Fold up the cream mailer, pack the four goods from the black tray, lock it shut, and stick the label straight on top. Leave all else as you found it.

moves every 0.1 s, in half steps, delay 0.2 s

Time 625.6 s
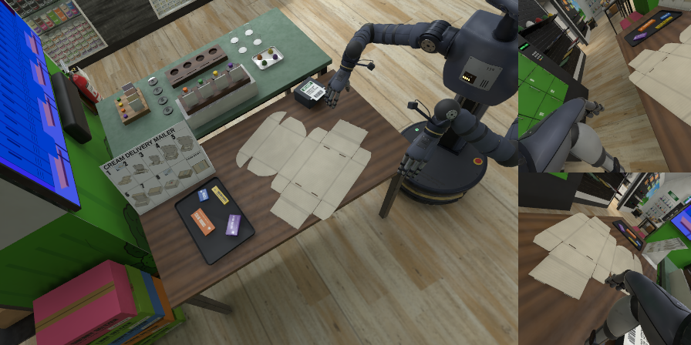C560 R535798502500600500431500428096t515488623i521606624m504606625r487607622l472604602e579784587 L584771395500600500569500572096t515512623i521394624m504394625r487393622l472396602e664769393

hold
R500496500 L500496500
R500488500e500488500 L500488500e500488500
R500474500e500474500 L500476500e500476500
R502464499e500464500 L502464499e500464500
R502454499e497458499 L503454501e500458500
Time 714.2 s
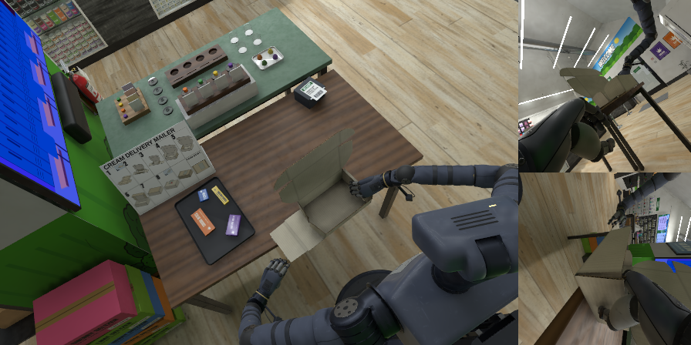C560 R541818395460574554419499441007t513540622i521561624m504562623r487562621l473563610e653763367 L459838319544562565465579449021t515471624i521436625m504435626r488434621l472432610e443758250

L510472528t500499500i500501500m500501500r500502500l500502500e486474499
L500438522496504502500t500495499i500503499m500502499e473446487
L500412513495510503500t501490498i500505499m500503499e468426469
L507400512496516502500t500500501i501500500m501500500e471422470
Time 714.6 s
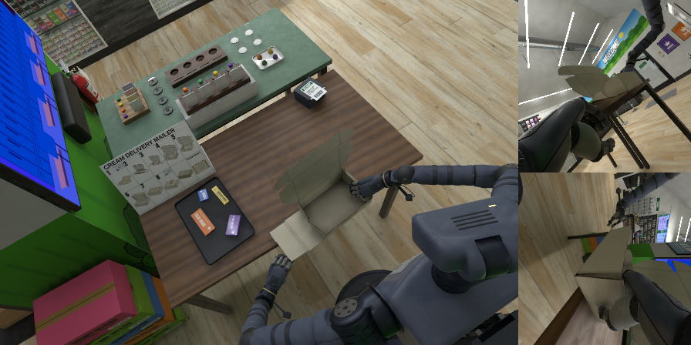C560 R541819395460574554419499441007t512540622i521561624m504562623r487562621l473563610e653763367 L464836324539561569469579447020t515471624i521436625m504436626r488435621l472433610e442756248

L515402519496520500500t500505501i500497501m500497501r500499500l500499500
L526412527496520502500t499506501m500496501
L528430528496518502500t499500500i500501500m500499501r500501500l500502500
L502490508496514502500t500498500i500502500
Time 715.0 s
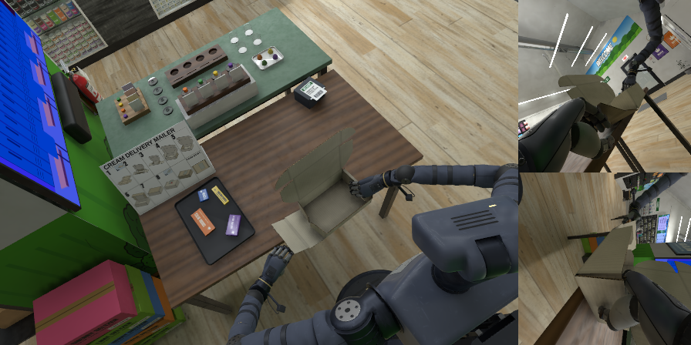C560 R541819395459574554419499441007t512539622i521561624m504562623r487562621l473563610e653763367 L467813328546565561461576449018t515469624i521437625m504437625r488436621l472434610e435737241

L470552491496508502500t500496500i500504500m500504500r500504500l500504500
L456574503496506502500t501493498i500504499m500502499
L453564527496506502500t501490497i500505498m500503498
L458536545496506502500t500494498i500502499m500501499
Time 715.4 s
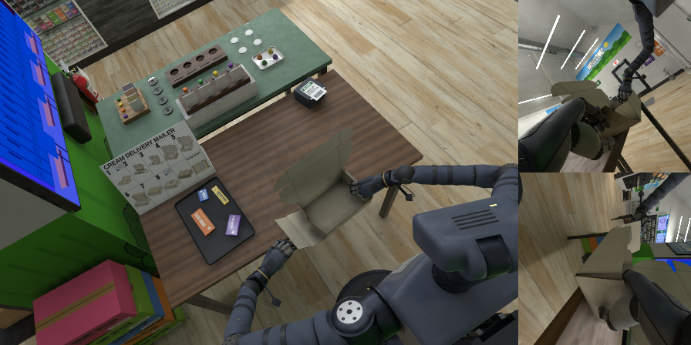C560 R541819395459574554419499441007t512540622i521561624m504562623r487562621l473563610e653763367 L466814328550567555455574450013t515467624i521439626m504439626r488438622l472437610e435740246

L465506550497508504500t500505501i500496501m500496501r500496500l500496500
L486466541500512500500t499517502i500486501m500488501r500491500l500489500
L508436532503516496500t499511502i500493501m500494501r500495500l501495500
L523428531503516496500t500513501i500489500m500489500r500490500l501491499e488462511
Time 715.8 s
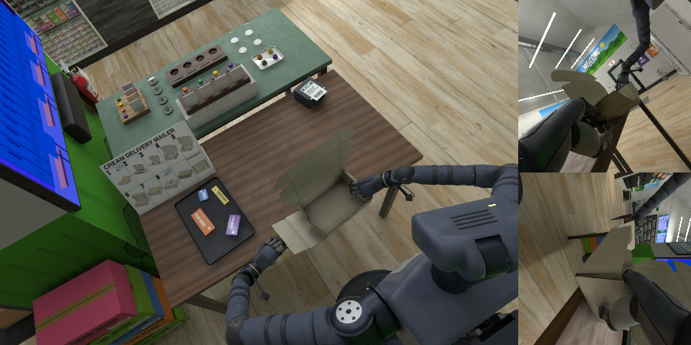C560 R541819395459574554419499441007t512540622i521561624m504562623r487562621l473563610e653763367 L458820335552569551451573452006t516462622i521441625m504440624r488439621l472437610e436745256

L536436533500514500500t500504500i500497500m500494500r500497500l500497500
L548446540500510500500t500510500i500490500m500486500r500490500l500490500
L559456548t500503500i500498500m500493500r500498500l500498500
L569470554500502500500t500510500i500491500m500486499r500490500l500491500
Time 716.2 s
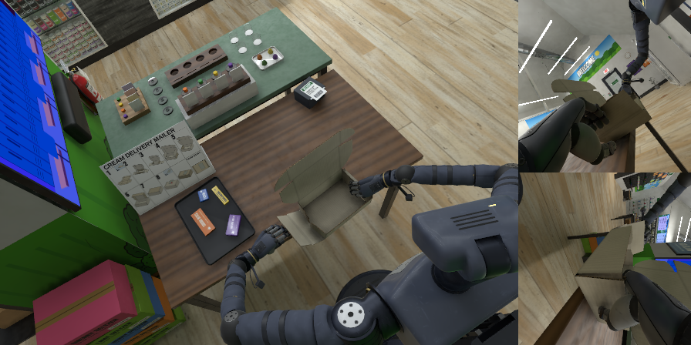C560 R541819395459574554419499441007t512540622i521561624m504562623r487562621l473563610e653762367 L463805342558567546447574459034t515477624i521429625m504428625r488428622l473426609e434738258

L575484556t500513500i500488500m500482499r500487500l501490500
L575500556m500482499
L570516551500500500500t500502500i500498500m500493500r500498500l500499499
L553530540497504506500t500503500i500497500m500494500r500498500l499497499
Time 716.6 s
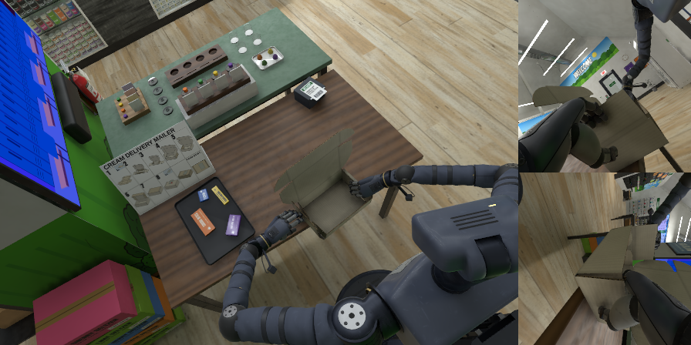C560 R541819395459574554419499441007t512540622i521561624m504562623r487562621l473563610e653762367 L478798353559567544446574460057t515488625i521419626m504413624r488418622l472415610e434737263

L533536528491506514500t500498500i500503500m500501501r500503500l499501499e506498546
L519532519483504520500t500498500i500502500m500507501l500501500
L512524514481502524500i500502500m500502501r500501500l500501500
L504514507489500517500t501487499i500508500m500503500r500501500l501500500
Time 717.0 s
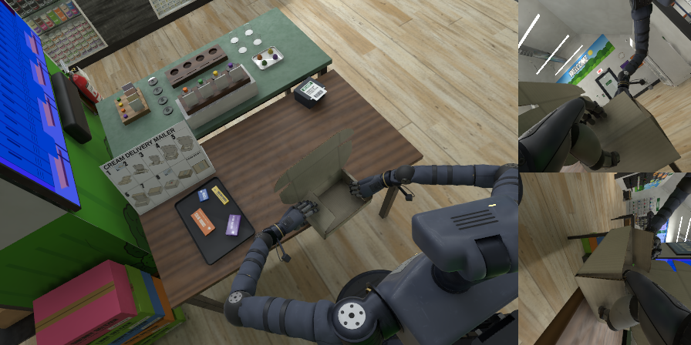C560 R541819395459574554419499441007t512540622i521561624m504562623r487562621l473563610e653763367 L490804361556573539440568458068t515492624i521413625m504405625r488414622l472413609e436738275

Lt502475496i500515499m500505500l500501500
Lt502470493i500519498m500509499l500501500
Lt499511501i500499500m500506500
Lt499518501i500493500
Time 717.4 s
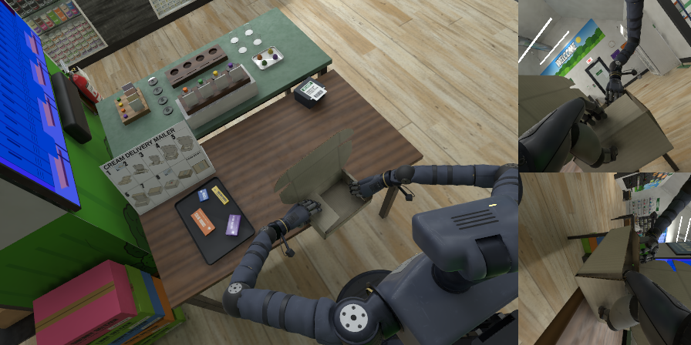C560 R541819395459574554419499441007t512540622i521561624m504562623r487562621l473563610e653763367 L491806362548581534434559454051t516480624i521418625m504410625r488415622l473414609e435736276

Lt499521502i500490501
Lt500507500i500494500
L499504503t500499500i500499500
L499504503498500501500t500495500i500504500m500504501r500504500l500505500
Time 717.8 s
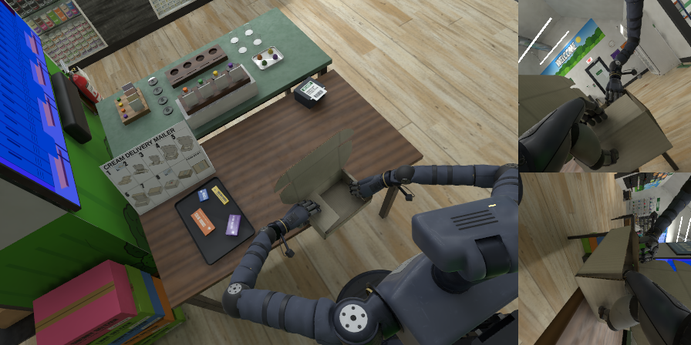C560 R541819395459574554419499441007t512540622i521561624m504562623r487562621l473563610e653763367 L491806362548581534434559454060t515491624i521416625m504416625r488416622l472414609e435736276

L502510499493498508500t500494500i500505500r500505500
L505516497488496515500t500495500i500505500m500505500r500505500l500505500
L506518499485498519500t500496500i500505500m500506500r500505500l500503500
L505518502483500523500t500496500i500501500m500501500r500505500l500505500
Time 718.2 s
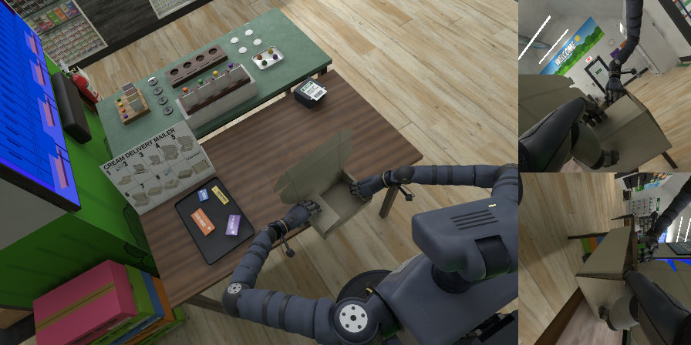C560 R541819395459574554419499441007t512540622i521561624m504562623r487562621l473563610e653763367 L491807362546582533433557453057t515489624i521418625m504417626r488419622l473419609e435735277

L505518504480500526500t500496500i500499500r500505500
L505516504480500531500t500492500r500505500l500505500
L501516502492498540500t500496500r500501500l500504500
L500516500504496550500t500493500l500505500
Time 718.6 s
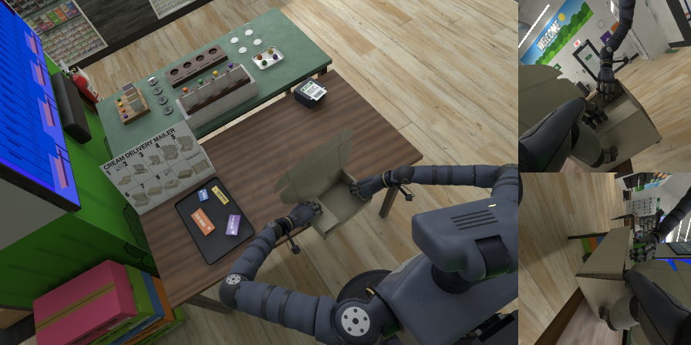C560 R541819395460574554419499441007t512540622i521561624m504562623r487562621l473563610e653763367 L492810361532592523425539446050t515484624i521420625m504418626r488424622l472424609e435727283

L502516499508494554500t500496500r500499500l500505500
L503518501509492556500t500493500l500505500
L500516500515490553500t500498499i500502500m500502499l500492500
L497514499521490548500t500496499i500505500m500503499e531490549
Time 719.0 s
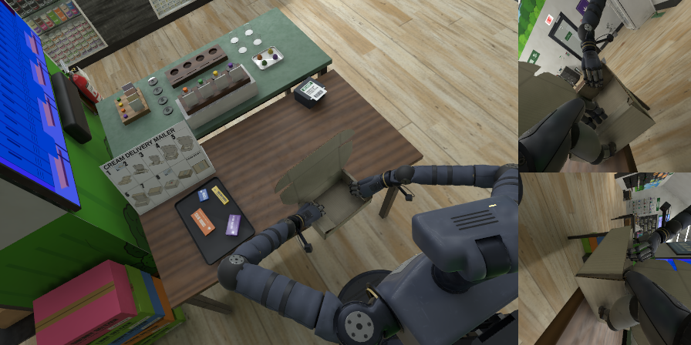C560 R541819395460574554419499441007t512540622i521561624m504562623r487562621l473563610e653763367 L492813361492597524418508443044t515476625i521417625m504418626r488425622l472431609e441709298

L496516500524494537500t500496499i500506500m500504500r500501500l500493500e509534518
L494518501524496528500l500499500e493558495
L493514504519494524500t500497499i500505500l500501500e495552494
L497508504511492521500t500497500i500505500m500502500r500501500l500502500e504544503
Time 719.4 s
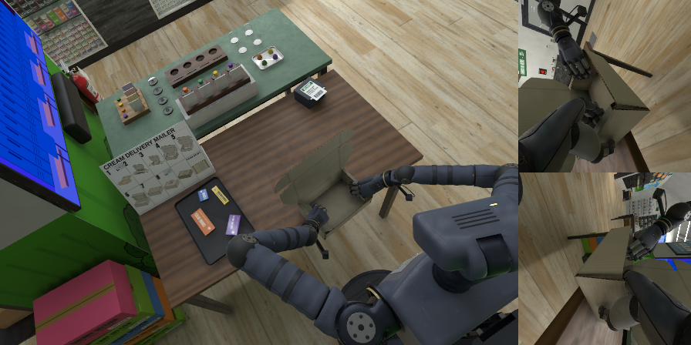C560 R541819395459574554419499441007t512540622i521561624m504562624r487562621l473563610e653763367 L491816360461584537422492438035t515471624i521420625m504421625r488425622l472422609e444714303

L500504504511496512500t500498500e495534491
L499502503513504502500t500497500i500504500m500502500r500501500l500502500e484534470
L494502501512512493500t501494498i500504499m500503499r500501500l500502500e474536446
L494502501510514488500t501492498i500505499r500502500e470534434
